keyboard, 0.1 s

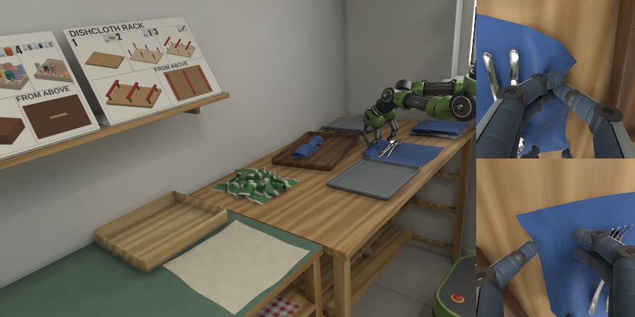R 621 597 1688, -4 100 4, 70 5 -71, 40, tips 0 -29 146, 12 28 146, -12 28 147. L 522 588 1581, -10 99 9, -69 -13 71, 0, tips 0 6 145, 12 0 146, -12 -5 147. Base. Camera 635, -4 35 94, 99 12 0

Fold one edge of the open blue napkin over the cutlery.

R> d1 f3 w2 k1 l1
